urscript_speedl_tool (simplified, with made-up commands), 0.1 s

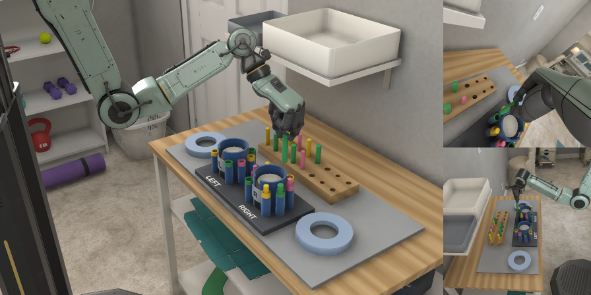R 145 631 1140, 0 100 1, 79 0 -61, 1, tips 20 43 148, 22 72 150, 8 54 76, -13 51 67. Base. Camera 857, -2 51 86, 100 4 0

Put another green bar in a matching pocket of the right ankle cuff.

speedl(in_tool([0.000, 0.000, 0.000, 0.00, 0.00, 0.00]), a=5)
rq_move(255)
set_thumb([0.000, 0.000, 0.000])
set_index([0.000, 0.000, 0.000])
set_middle([0.000, 0.000, 0.000])
set_ring([0.000, 0.000, 0.000])
set_base([0.000, 0.000, 0.00])
